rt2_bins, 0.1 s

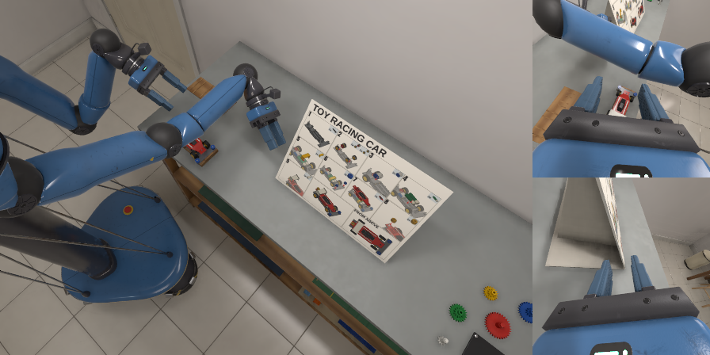R 663 -259 104, -8 -87 -49, -84 -20 50, 35. L 469 -17 219, 41 -71 -57, -87 -50 0, 64. Base. Camera 344 -700 1002, 23 36 -90, 83 -56 -2

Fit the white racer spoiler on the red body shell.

0 128 128 134 128 128 128 159 128 128 128 128 128 128 81 128 128 128
